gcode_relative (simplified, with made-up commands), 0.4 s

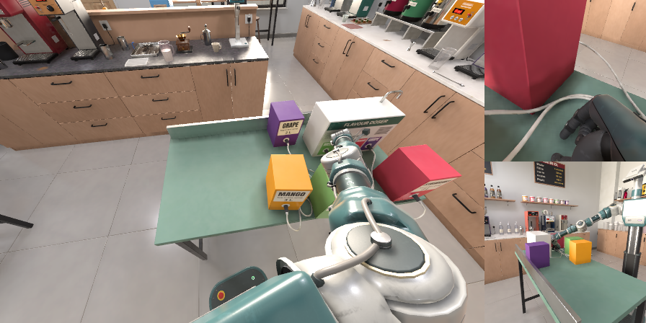R 314 -747 15, 1 -48 -87, -100 4 -4, 10, tips 15 29 125, 15 64 125, 7 43 72, -10 41 64, -22 40 58. Base. Camera 122 -36 691, 56 -24 -80, -40 -92 0

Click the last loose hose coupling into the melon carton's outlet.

G91 G1 X-1.2 Y0.0 Z0.4 A0.0 B0.0 C0.0 S11.1
M100 (index) -1.4 1.3 0.7
M100 (middle) 0.0 0.0 1.5
M100 (ring) 0.0 0.0 1.5
